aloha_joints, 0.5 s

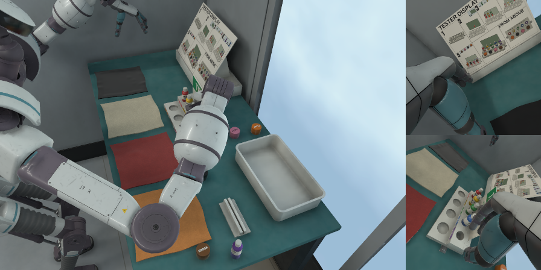R joints 91 46 -52 105 91 -76 -37, 709 -120 188, 13 0 -99, 7 100 1, 40, tips 21 28 153, 30 88 155, 5 89 154. L joints 30 62 29 116 66 -91 11, 584 573 238, 0 0 -100, -100 0 0, 119, tips 21 13 152, 30 -130 154, 6 -130 154. Torso joints 410. Base. Camera 347 -914 968, 29 65 -70, 93 -37 4
[0.519, 1.086, 0.513, 2.026, 1.148, -1.580, 0.185, 1.00, 0.021, 0.013, 0.152, 0.030, -0.130, 0.154, 0.006, -0.130, 0.154, 1.595, 0.802, -0.914, 1.837, 1.593, -1.323, -0.648, 0.34, 0.021, 0.028, 0.153, 0.030, 0.088, 0.155, 0.005, 0.089, 0.154, 0.410, 0.000, 0.000, 0.000]

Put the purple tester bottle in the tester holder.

[0.521, 1.088, 0.513, 2.027, 1.149, -1.582, 0.187, 1.00, 0.021, 0.013, 0.152, 0.030, -0.130, 0.154, 0.006, -0.130, 0.154, 1.541, 1.003, -0.857, 1.875, 1.664, -1.299, -0.687, 0.34, 0.022, 0.028, 0.153, 0.030, 0.088, 0.155, 0.005, 0.089, 0.154, 0.409, 0.000, 0.000, 0.000]
